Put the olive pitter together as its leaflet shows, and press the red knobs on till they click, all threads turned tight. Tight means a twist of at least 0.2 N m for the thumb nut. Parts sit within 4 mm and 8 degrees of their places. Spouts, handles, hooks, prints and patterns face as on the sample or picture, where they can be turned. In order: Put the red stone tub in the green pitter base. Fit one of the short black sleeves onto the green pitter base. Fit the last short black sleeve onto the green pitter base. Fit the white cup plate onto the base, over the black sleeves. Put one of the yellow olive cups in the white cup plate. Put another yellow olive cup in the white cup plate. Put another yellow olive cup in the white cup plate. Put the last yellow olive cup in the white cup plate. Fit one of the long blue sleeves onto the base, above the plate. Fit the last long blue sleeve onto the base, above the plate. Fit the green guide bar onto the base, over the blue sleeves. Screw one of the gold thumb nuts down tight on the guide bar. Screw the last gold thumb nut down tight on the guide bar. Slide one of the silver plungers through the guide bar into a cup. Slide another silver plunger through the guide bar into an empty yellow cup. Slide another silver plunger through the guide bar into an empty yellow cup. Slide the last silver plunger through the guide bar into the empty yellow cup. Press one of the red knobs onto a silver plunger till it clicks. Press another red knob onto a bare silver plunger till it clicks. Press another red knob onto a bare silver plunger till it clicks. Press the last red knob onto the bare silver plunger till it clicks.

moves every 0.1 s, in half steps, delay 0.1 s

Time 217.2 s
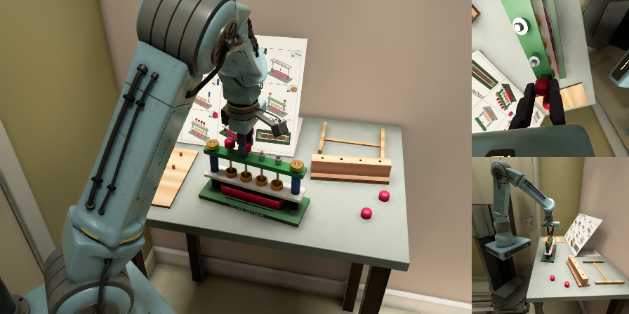C538 R497649443499600500456500410026e481551378

hold
R499500499
R497496497
R497482497
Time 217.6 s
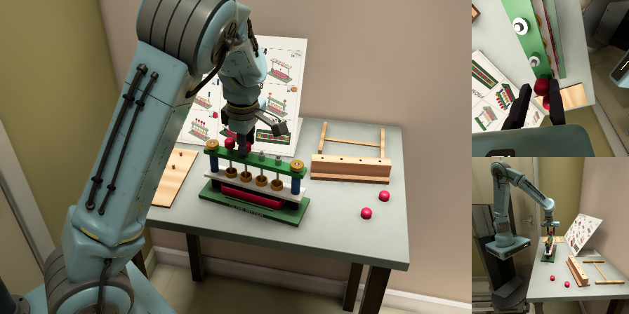C538 R497649443500600500456500410031e480551378

R501468499
R513458496
R530458491
R561474484e519504479
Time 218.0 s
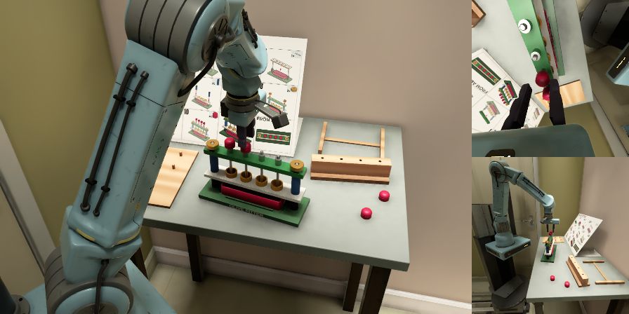C538 R498643443500600500456500410031e478549375

R586492478
R599508474
R597516475500498500500
R600526475
